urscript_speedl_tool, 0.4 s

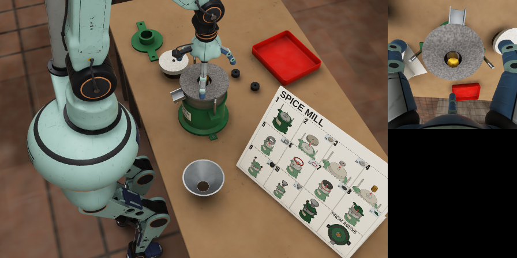R 36 1058 960, 0 100 0, 9 0 100, 142, tips 0 -94 140, 81 47 140, -81 47 140. Base. Camera 1275, 0 82 58, 100 0 0

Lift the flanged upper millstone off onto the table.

speedl(in_tool([0.000, -0.006, 0.090, 0.00, 0.00, -0.24]), a=5)
rq_move(0)
set_thumb([0.000, 0.000, 0.000])
set_index([0.000, 0.000, 0.000])
set_middle([0.000, 0.000, 0.000])
set_base([0.000, 0.000, 0.000])
